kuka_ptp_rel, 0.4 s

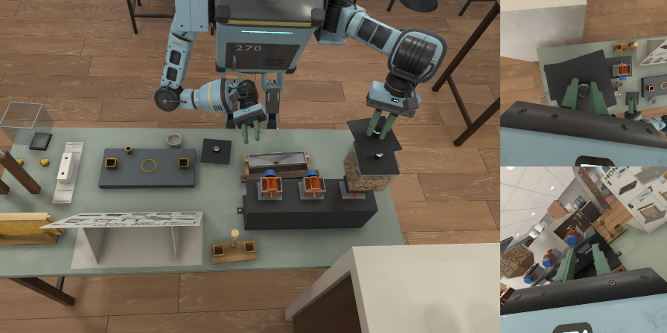R joints 47 22 -77 126 -59 -86 102, 427 -51 191, 100 1 -1, 0 -87 -49, 31. L joints 130 31 -65 68 84 -107 18, 613 235 491, 32 -11 -94, -33 -94 0, 21. Torso joints 431. Base. Camera 1133 -175 1210, -50 10 -86, 5 100 8

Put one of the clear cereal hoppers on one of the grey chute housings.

R: PTP_REL {A1 -0.38, A2 0.51, A3 -0.34, A4 1.00, A5 -0.75, A6 -0.33, A7 -0.03}
L: PTP_REL {A1 0.22, A2 0.34, A3 0.26, A4 1.93, A5 0.31, A6 -0.49, A7 1.52}
L: GRIP(0.0)
SET_base({forward -9.1, left -5.0, turn_left 0.00})
